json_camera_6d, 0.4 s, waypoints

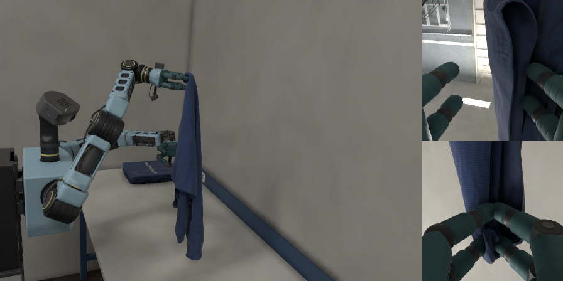R -94 -211 1366, 96 22 -18, 23 -25 94, 0, tips 19 -4 131, 19 5 132, -19 7 131, -19 -9 133. L -144 61 1441, 20 29 -93, 97 3 22, 61, tips 19 39 131, 19 -39 131, -19 -39 131, -19 39 131. Base. Camera 1750, 9 -96 -27
{"right": {"position": [-0.094, -0.211, 1.366], "rotation": [-0.163, 0.941, 0.295, 0.230, -0.254, 0.939], "gripper": 0.000, "thumb": [0.019, -0.004, 0.131], "index": [0.019, 0.005, 0.132], "middle": [-0.019, 0.007, 0.131], "ring": [-0.019, -0.009, 0.133]}, "left": {"position": [-0.144, 0.061, 1.441], "rotation": [-0.093, 0.956, 0.277, 0.974, 0.031, 0.223], "gripper": 0.061, "thumb": [0.019, 0.039, 0.131], "index": [0.019, -0.039, 0.131], "middle": [-0.019, -0.039, 0.131], "ring": [-0.019, 0.039, 0.131]}, "base": [0.000, 0.000, 0.000]}

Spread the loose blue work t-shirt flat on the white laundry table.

{"right": {"position": [-0.094, -0.212, 1.366], "rotation": [-0.162, 0.942, 0.295, 0.231, -0.255, 0.939], "gripper": 0.000, "thumb": [0.019, 0.023, 0.114], "index": [0.019, -0.033, 0.101], "middle": [-0.019, -0.031, 0.102], "ring": [-0.019, 0.032, 0.102]}, "left": {"position": [-0.144, 0.063, 1.435], "rotation": [-0.093, 0.956, 0.277, 0.974, 0.030, 0.223], "gripper": 0.061, "thumb": [0.019, 0.039, 0.131], "index": [0.019, -0.039, 0.131], "middle": [-0.019, -0.039, 0.131], "ring": [-0.019, 0.039, 0.131]}, "base": [0.000, 0.000, 0.000]}
